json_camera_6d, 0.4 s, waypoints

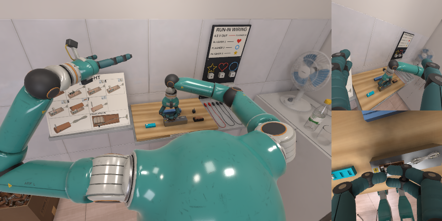R 21 42 1040, -4 79 61, 100 -1 8, 0, tips 0 -9 129, 12 8 131, -12 6 129. L -187 -173 612, 44 -47 76, 88 5 -48, 126, tips 0 75 145, 12 -74 147, -12 -74 147. Base. Camera 731, 5 -79 -61
{"right": {"position": [0.021, 0.042, 1.040], "rotation": [-0.072, -0.607, 0.792, 0.997, -0.010, 0.083], "gripper": 0.000, "thumb": [0.000, -0.009, 0.129], "index": [0.012, 0.008, 0.131], "middle": [-0.012, 0.006, 0.129]}, "left": {"position": [-0.187, -0.173, 0.612], "rotation": [-0.185, -0.882, -0.434, 0.878, 0.050, -0.476], "gripper": 0.126, "thumb": [0.000, 0.075, 0.145], "index": [0.012, -0.074, 0.147], "middle": [-0.012, -0.074, 0.147]}, "base": [0.000, 0.000, 0.000]}

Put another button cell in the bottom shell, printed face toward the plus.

{"right": {"position": [0.020, 0.047, 1.043], "rotation": [-0.088, -0.619, 0.780, 0.995, -0.016, 0.100], "gripper": 0.000, "thumb": [0.000, -0.006, 0.128], "index": [0.012, 0.004, 0.129], "middle": [-0.012, 0.005, 0.129]}, "left": {"position": [-0.187, -0.173, 0.612], "rotation": [-0.184, -0.880, -0.438, 0.880, 0.050, -0.472], "gripper": 0.126, "thumb": [0.000, 0.075, 0.145], "index": [0.012, -0.074, 0.147], "middle": [-0.012, -0.074, 0.147]}, "base": [0.000, 0.000, 0.000]}
